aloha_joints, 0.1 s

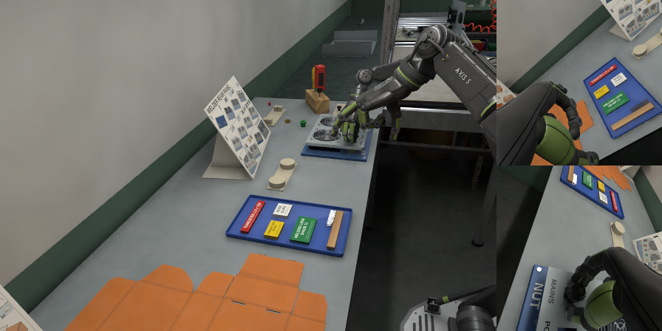R joints 86 62 -96 86 120 -58 -57, 496 -283 72, -2 -1 -100, 33 94 -1, 32, tips 15 23 124, 23 70 126, 6 70 126, -10 40 66, -22 39 59. L joints 126 69 -90 122 90 -90 54, 403 265 328, -1 -1 -100, -100 1 1, 61, tips 14 -6 125, 19 -31 88, 4 -132 119, -9 -33 68, -19 -34 62. Torso joints 425. Base. Camera 373 1095 690, 33 -82 -47, -94 -34 -7
[2.202, 1.199, -1.562, 2.138, 1.578, -1.568, 0.936, 0.63, 0.014, -0.006, 0.125, 0.019, -0.031, 0.088, 0.004, -0.132, 0.119, -0.009, -0.033, 0.068, -0.019, -0.034, 0.062, 1.507, 1.074, -1.684, 1.506, 2.089, -1.006, -0.998, 0.33, 0.015, 0.023, 0.124, 0.023, 0.070, 0.126, 0.006, 0.070, 0.126, -0.010, 0.040, 0.066, -0.022, 0.039, 0.059, 0.425, 0.000, 0.000, 0.000]

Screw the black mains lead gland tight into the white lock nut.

[2.203, 1.199, -1.561, 2.140, 1.579, -1.568, 0.937, 0.63, 0.014, -0.005, 0.125, 0.019, -0.031, 0.088, 0.004, -0.132, 0.119, -0.010, -0.033, 0.067, -0.018, -0.034, 0.062, 1.484, 1.034, -1.650, 1.432, 2.146, -1.112, -1.177, 0.33, 0.015, 0.023, 0.124, 0.023, 0.070, 0.126, 0.006, 0.071, 0.126, -0.010, 0.040, 0.066, -0.021, 0.039, 0.059, 0.425, 0.000, 0.000, 0.000]
